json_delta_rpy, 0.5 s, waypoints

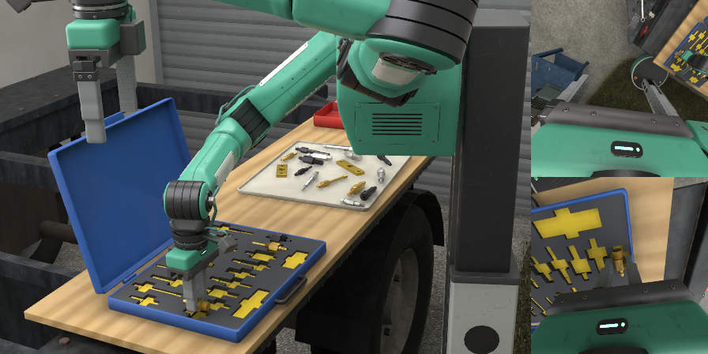R 416 145 53, -1 0 -100, 32 95 0, 24. L 389 560 550, 0 0 -100, 0 -100 0, 110. Base. Camera 64 1437 827, 15 -92 -37, -99 -15 -4

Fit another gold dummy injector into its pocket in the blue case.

{"right": {"position": {"x": 0.1, "y": 0.2, "z": -10.0}, "rotation": {"roll": 0.3, "pitch": 0.2, "yaw": 0.0}, "grip": 0.00}, "left": {"position": {"x": 0.1, "y": 0.0, "z": 0.0}, "rotation": {"roll": 0.1, "pitch": -0.1, "yaw": 0.0}}, "base": {"forward": 0.0, "left": -0.1, "turn_left": 0.0}}
